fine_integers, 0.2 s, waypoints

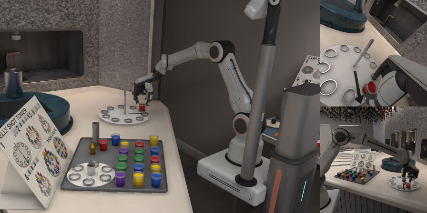R 781 27 81, 0 0 -100, 93 36 0, 30, tips 21 31 176, 21 102 178, 9 63 94, -14 60 82, -32 59 75. Camera -687 1247 719, 69 -64 -33, -66 -74 6
78084,2687,8077,-17771,-25882,-48,2975,2102,3115,17649,2100,10162,17805,911,6279,9435,-1392,5965,8154,-3171,5945,7518

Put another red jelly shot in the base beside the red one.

75228,5133,9579,-16734,-26552,-38,3053,2118,3037,17652,2101,10209,17803,911,6282,9935,-1396,5766,8736,-3067,5635,8228
